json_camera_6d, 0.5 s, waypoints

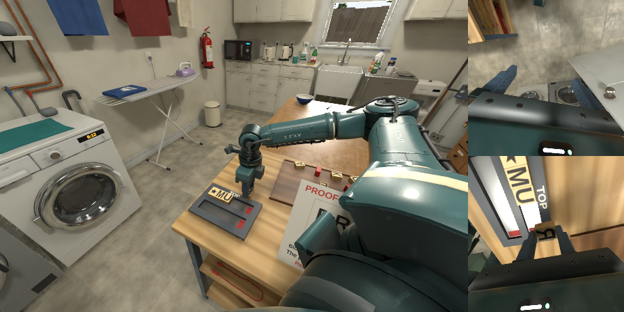R 50 117 609, 1 81 59, 44 -53 72, 39. L -458 86 126, 0 81 59, -77 38 -52, 110. Base. Head -40 36. Camera 532, 0 -81 -59
{"right": {"position": [0.050, 0.117, 0.609], "rotation": [-0.896, -0.252, 0.366, 0.445, -0.530, 0.722], "gripper": 0.039}, "left": {"position": [-0.458, 0.086, 0.126], "rotation": [0.641, 0.452, -0.621, -0.768, 0.376, -0.519], "gripper": 0.110}, "base": [0.000, 0.000, 0.000], "head": [-0.696, 0.628]}

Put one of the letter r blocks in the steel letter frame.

{"right": {"position": [0.007, 0.133, 0.609], "rotation": [-0.871, -0.285, 0.401, 0.492, -0.512, 0.704], "gripper": 0.029}, "left": {"position": [-0.459, 0.086, 0.126], "rotation": [0.641, 0.451, -0.621, -0.768, 0.377, -0.518], "gripper": 0.110}, "base": [0.000, 0.000, 0.000], "head": [-0.695, 0.628]}
